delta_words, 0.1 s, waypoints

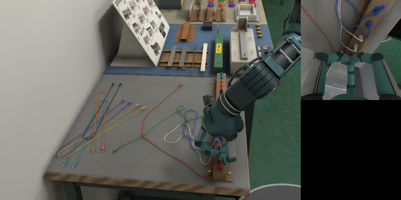R 141 635 702, 0 100 0, 97 0 -24, 1, tips 0 -10 136, 5 3 135, -10 5 136. Base. Camera 677, -3 54 84, 100 6 0

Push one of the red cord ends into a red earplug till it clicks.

R away 1 tipaway 0 open 23t500488501i512507502m491505500 B500500500
